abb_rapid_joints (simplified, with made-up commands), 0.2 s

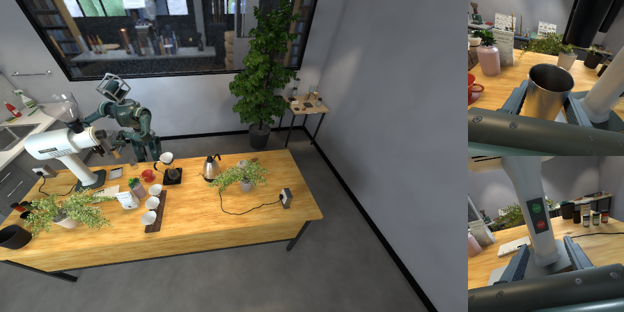R joints 50 56 -75 132 -22 -52 -95, 498 -120 207, 93 36 -9, 36 -93 1, 60. L joints 86 41 -105 138 4 -111 -74, 463 180 222, 93 28 -25, 28 -96 -1, 57. Torso joints 496. Base. Camera 1212 1520 1274, -68 -21 -70, -29 96 0
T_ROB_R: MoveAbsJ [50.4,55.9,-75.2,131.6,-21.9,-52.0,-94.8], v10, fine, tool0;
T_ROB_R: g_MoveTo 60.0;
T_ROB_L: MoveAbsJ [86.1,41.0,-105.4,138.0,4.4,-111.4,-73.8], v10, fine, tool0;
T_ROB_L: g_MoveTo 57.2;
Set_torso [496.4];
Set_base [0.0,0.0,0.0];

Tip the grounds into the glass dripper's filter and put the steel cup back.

T_ROB_R: MoveAbsJ [49.6,57.3,-75.1,133.4,-22.6,-52.4,-94.4], v50, fine, tool0;
T_ROB_L: MoveAbsJ [89.0,47.3,-104.1,136.9,7.5,-108.6,-75.0], v300, fine, tool0;
T_ROB_L: g_MoveTo 47.4;
Set_torso [497.5];
Set_base [0.0,0.1,0.0];
